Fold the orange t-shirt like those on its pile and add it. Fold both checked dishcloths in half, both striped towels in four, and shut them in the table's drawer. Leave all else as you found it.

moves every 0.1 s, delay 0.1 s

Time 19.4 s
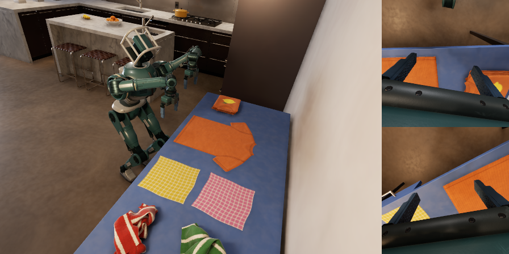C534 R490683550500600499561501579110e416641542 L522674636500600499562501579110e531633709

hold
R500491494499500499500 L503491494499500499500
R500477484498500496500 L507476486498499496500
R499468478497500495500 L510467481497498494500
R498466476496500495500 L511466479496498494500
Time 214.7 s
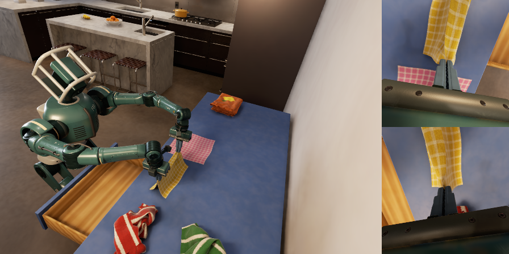C534 R485699435510598518592497462002e406657418 L506699484495598480408503538002e462660551

R483475505499500497500 L483475506499500498500
R482483506499500497500 L482483506499500498500
R479491506500500497500 L480492506500500497500e498490522
R476497506501500497500 L477498506501500497500
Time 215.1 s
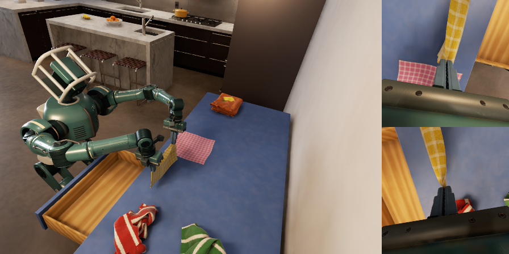C534 R478689438515598516592492462002e398649412 L498689487499598478408508538002e461654560

R472500506501500496500 L471500505501500496500
R468501506500499496500 L468502505500500496500
R466502505500499497500 L467502505500500496500
R467502504501500497500 L467502504500499497500
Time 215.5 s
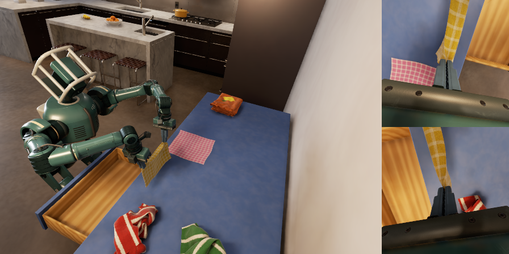C534 R465689441521596517592487462002e387648402 L485689490505597478408514538002e461651571

R470502503501500496500 L470502504501499497500
R473503503501499496500 L473503503501500497500
R476508503501499497500e478501488 L476507503501500497500
R478513503501500497500e480503489 L479512502501500496500
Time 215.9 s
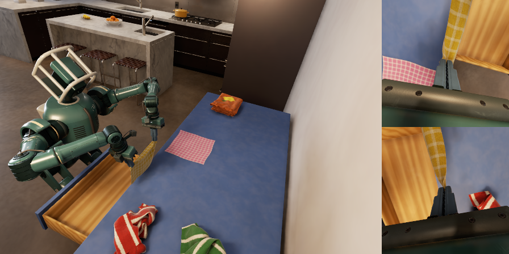C534 R452690443526595518591482463002e375649394 L472691492511597479409518537002e459650577

R481517502501500497500 L481517502501500496500
R483521501501499497500 L483521502502500497500
R486523501501499497500 L486523501501500498500
R488522501501500497500 L488523501501499498500
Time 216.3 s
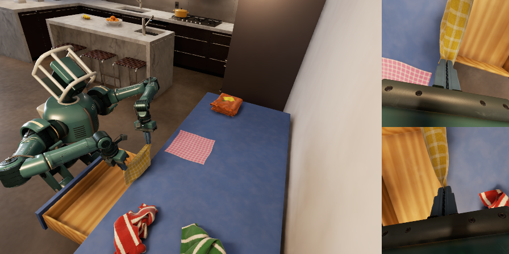C534 R444699444531593520590478463002e366652389 L464699493516597481410523537002e459650578

R490521501501500498500 L490521501501499497500
R492519501500500498500 L492518500e500500498
R494516500 L494516500501500499500e501501498
R496512500500500499500 L495512500
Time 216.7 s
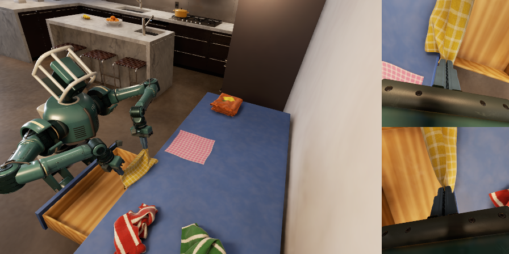C534 R440708445534592520589475463002e362657387 L460708493520596482410525537002e460652578

R498506500 L497507500500500499500
hold
hold
hold
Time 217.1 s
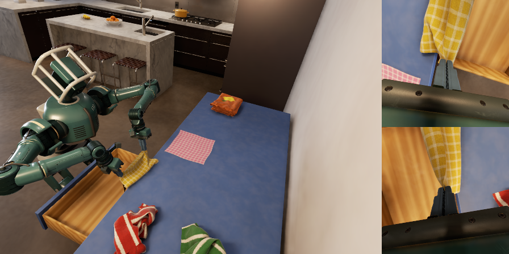C534 R439710445535592520589474463002e361659386 L459710493521596482411526537002e460653577

hold
R500500500
hold
L500499500
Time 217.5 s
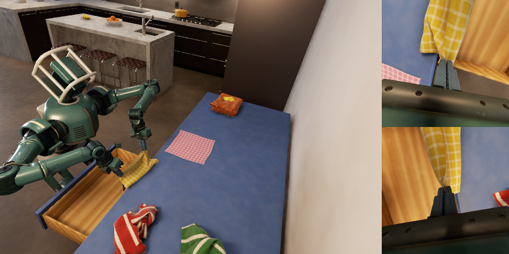C534 R439710445535592520589474463002e361659386 L459710493521596482411526537002e460653577

hold
hold
hold
hold
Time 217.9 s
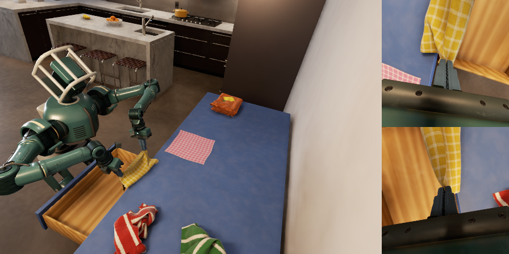C534 R439710445535592520589474463002e361659386 L459710493521596482411526537002e460653577

R494500502501500501500 L494501502501500502500
R487501504502500503500 L487501505502500504500
R481501507503500505500 L481501507503500505500
R476502509503500507500 L477502509503500507500
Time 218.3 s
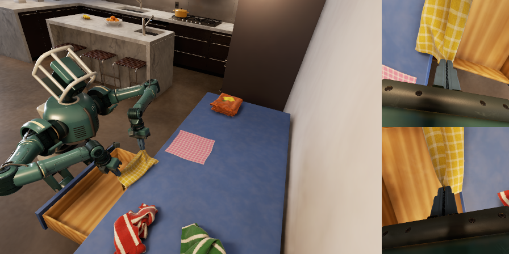C534 R435710446532592522590478462002e359659386 L455710495517597484410522537002e460653577

R473503510503499508500 L473503510504500508500
R471504511504499509500e493500499 L471504511504500509500
R471505511504500510500e492498498 L470505510504500509500
R472506511504500509500 L471506510504500509500
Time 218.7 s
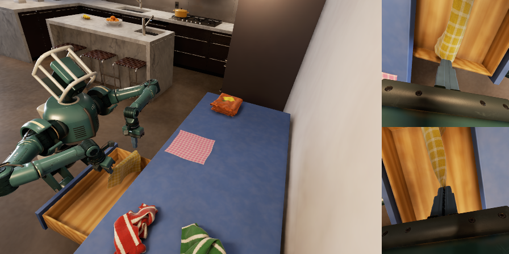C534 R423712451520594528592491462002e356659385 L444712500505599490408509538000e460654578

R479505508503500507500 L479506507503500507500
R491503503 L491503503
hold
hold
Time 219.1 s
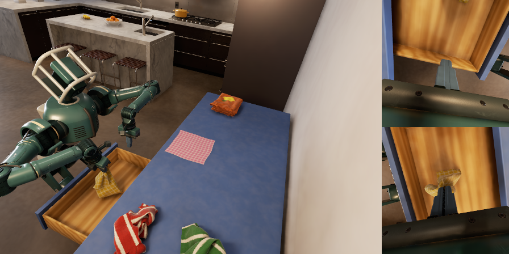C534 R416714454513594531592500462002e354660384 L436713503498600493408500538000e461655578

R500500500 L500500500
hold
hold
hold
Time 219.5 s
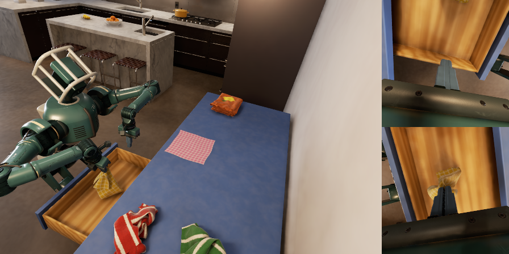C534 R416714454513594531592500462002e354660384 L436713503498600493408500538000e461655578

hold
hold
hold
hold
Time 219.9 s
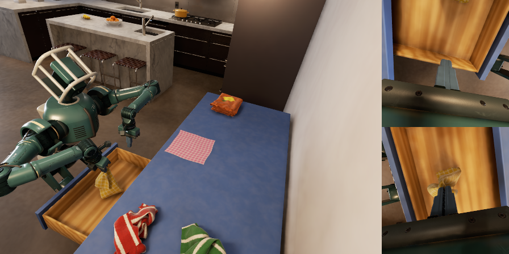C534 R416714454513594531592500462002e354660384 L436713503498600493408500538000e461655578

R500493500 L502498502
R501486500499500499500 L505495504499500500510
R501482500499500498500 L507492506498500499507
R502479500499500498500 L509491507498500499509
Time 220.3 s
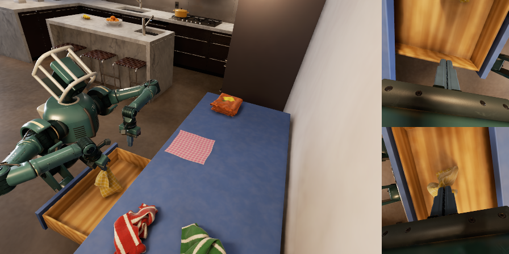C534 R416710454514594530592498462002e354659385 L438712504498600492408501538004e461655579

R503475499498500498500 L510490508
R505472500498500497500 L512489510498500500505
R507469500498500497500 L513488511498500499500
R508467501498500497500e503484505 L515487512498500499506
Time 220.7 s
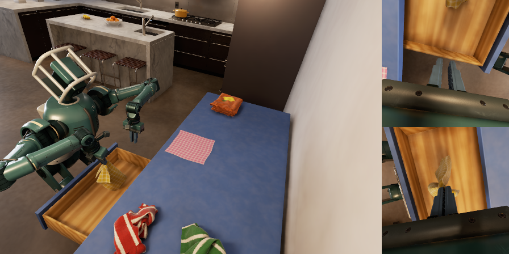C534 R418698454518594528592494462002e354655386 L443707507498599489408503538013e459655586

R509466501498500496500e503482506 L516486514497500499500
R511466501498500496500 L517486515497500499506
R512466501498500496500 L517486515497500499500
R513468501497500496500 L517486515497500499505
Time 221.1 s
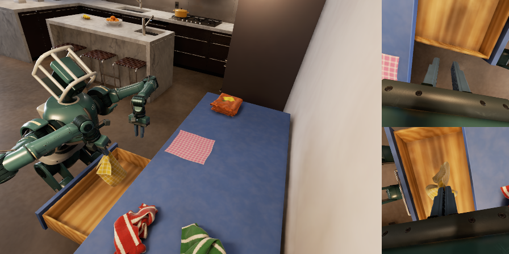C534 R422683454523594525592487462002e356648388 L450701513500599485408506538025e456655595

R515469502497500495500 L517486515497500499500
R518469504497500495500 L517486515498500499500
R522469506497500494500e512481514 L517487516499500499500
R525469507497500494500e514480517 L518488516499500499500
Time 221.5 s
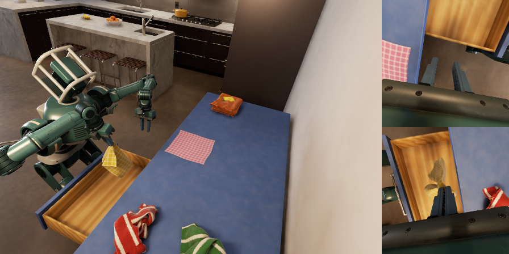C534 R430669455530593520591479463002e361641392 L458695520501598481408508538030e452657603

R529469509497501495500e518481519 L518488517499500498500
R532471510497501495500e521482521 L518488517500500498504
R534476512497500494500e521484522 L518488517500500499500
R535480512497500494500 L518488517500500499504
